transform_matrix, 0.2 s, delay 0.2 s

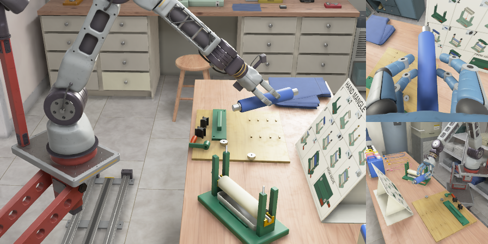R 766 -474 262, 63 -36 -69, -54 -84 -5, 50, tips 19 -33 146, 18 34 147, -18 27 147, -18 -28 147. Base. Camera -551 -1165 947, 68 55 -47, 63 -78 -1
matrix: 0.558 -0.540 0.630 0.766 -0.403 -0.840 -0.363 -0.474 0.725 -0.051 -0.686 0.262; gripper: 0.050; thumb: 0.019 -0.033 0.146; index: 0.018 0.034 0.147; middle: -0.018 0.027 0.147; ring: -0.018 -0.028 0.147
base: 0.000 0.000 0.000

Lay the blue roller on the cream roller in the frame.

matrix: 0.419 -0.766 0.487 0.695 -0.565 -0.640 -0.521 -0.501 0.711 -0.057 -0.701 0.262; gripper: 0.051; middle: -0.018 0.009 0.141; ring: -0.018 -0.010 0.141
